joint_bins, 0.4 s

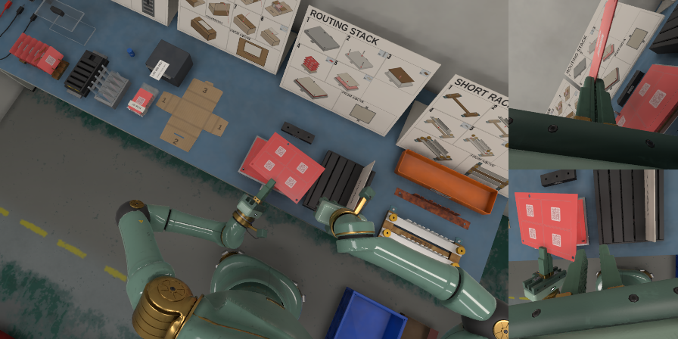R joints 109 20 -93 113 104 -89 -66, 462 14 247, 36 23 -91, 17 -97 -18, 17. L joints 35 51 -85 118 -53 -83 -117, 457 177 123, 96 -19 19, 13 -28 -95, 1. Torso joints 312. Base. Camera 290 151 1101, 18 9 -98, 48 -87 0

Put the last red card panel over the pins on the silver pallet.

130 92 91 130 94 104 197 40 122 120 138 133 181 112 74 0 128 128 128 128
